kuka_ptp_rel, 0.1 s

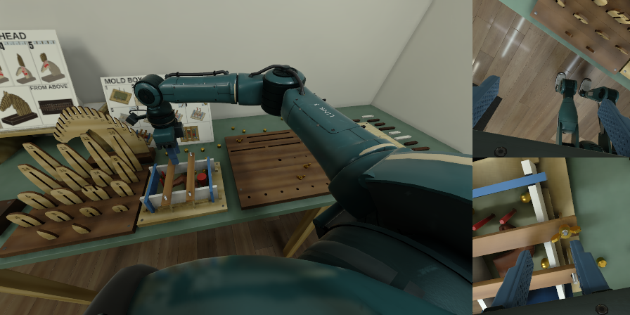R joints 95 19 -95 76 96 -88 -13, 531 -74 92, 0 0 -100, 94 -35 0, 42. L joints -25 135 36 91 130 -92 25, 438 325 298, 0 0 -100, 0 -100 0, 110. Torso joints 377. Base. Head -31 43. Camera 100 -43 441, 62 -38 -68, -52 -85 0

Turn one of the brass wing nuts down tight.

R: PTP_REL {A1 -0.03, A2 -0.31, A3 0.14, A4 0.84, A5 -0.06, A6 0.00, A7 1.16}
